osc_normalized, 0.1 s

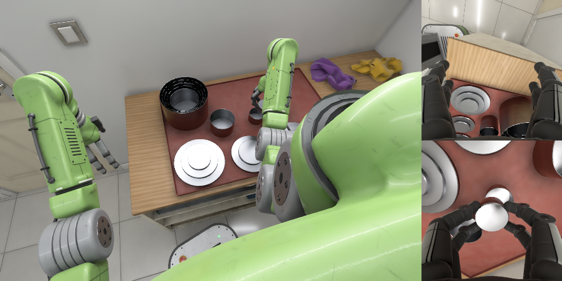R 456 -510 123, 0 -1 -100, 78 63 -1, 34, tips 20 -24 146, 18 26 145, -18 27 146, -18 -27 145. L 515 120 219, 0 0 -100, 100 0 0, 126, tips 18 74 147, 18 -74 147, -18 -74 147, -18 74 147. Base. Head -30 60. Camera 92 -35 778, 43 -25 -87, -50 -87 0

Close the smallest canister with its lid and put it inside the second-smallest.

[0.015, 0.011, -0.032, 0.000, 0.000, 0.000, 0.70, 0.000, 0.000, 0.000, 0.000, 0.000, 0.000, 0.000, 0.000, 0.000, 0.000, 0.000, 0.000, 0.000, 0.000, 0.000, 0.000, 0.000, 0.000, -1.00, 0.000, 0.000, 0.000, 0.000, 0.000, 0.000, 0.000, 0.000, 0.000, 0.000, 0.000, 0.000, 0.000, 0.000, 0.000, 0.000, 0.000]
